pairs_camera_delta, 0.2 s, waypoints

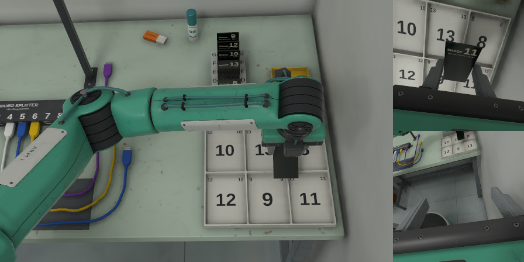R 172 482 457, -5 -45 89, 100 0 5, 110. L 182 34 969, 6 37 93, 100 -2 -6, 50. Camera 960, -6 -50 -87

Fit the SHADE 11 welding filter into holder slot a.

R: position x=+0 y=+0 z=+0 rotation rx=+0.0 ry=+0.1 rz=+0.0 | L: position x=-21 y=-22 z=+2 rotation rx=+9.3 ry=-0.4 rz=-0.6 grip=-9
